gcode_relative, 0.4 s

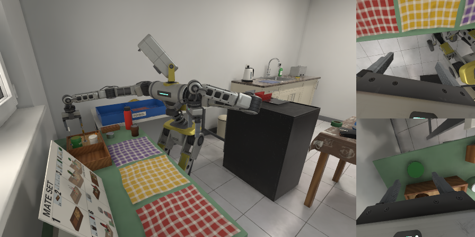R 469 -571 93, 0 0 -100, -94 34 0, 82. L 250 320 242, 0 0 -100, -64 -77 -1, 110. Base. Camera 902 746 592, -73 -58 -35, -62 78 -1

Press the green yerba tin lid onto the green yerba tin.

T1 G91 G1 X0.1 Y-0.1 Z-54.5
